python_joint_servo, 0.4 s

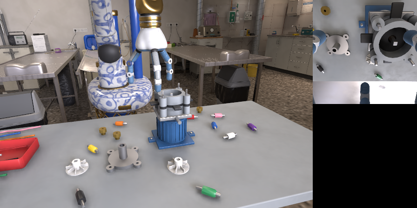R joints 12 25 34 91 -15 69 -33, 517 112 1011, 0 0 -100, 52 86 0, 124, tips 0 -70 147, 61 35 147, -60 35 147. Torso joints 494. Base. Camera 1085 -8 1160, -91 21 -36, 23 97 -3
arm.servo_j([0.204, 0.436, 0.600, 1.586, -0.260, 1.205, -0.581])
arm.gripper.move(0.124)
arm.move_thumb(0.000, -0.070, 0.147)
arm.move_index(0.061, 0.035, 0.147)
arm.move_middle(-0.060, 0.035, 0.147)
torso.move(0.494)
base.move(0.000, 0.000, 0.000)

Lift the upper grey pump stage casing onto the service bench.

arm.servo_j([0.122, 0.438, 0.611, 1.589, -0.262, 1.203, -0.488])
arm.move_index(0.060, 0.035, 0.147)
